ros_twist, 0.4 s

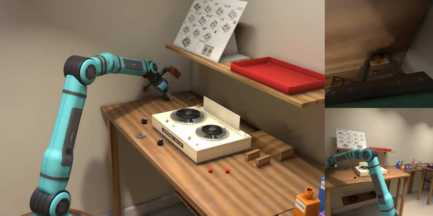R 953 125 19, 53 -18 -83, 32 95 0, 51. Base. Camera -628 -1350 826, 67 64 -38, 69 -72 -1

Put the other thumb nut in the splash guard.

twist: {linear: {x: -0.002, y: 0.001, z: 0.000}, angular: {x: 0.00, y: 0.00, z: 0.00}}
gripper: {position: 0.010}
cmd_vel: {linear: {x: 0.000, y: 0.000}, angular: {z: 0.000}}
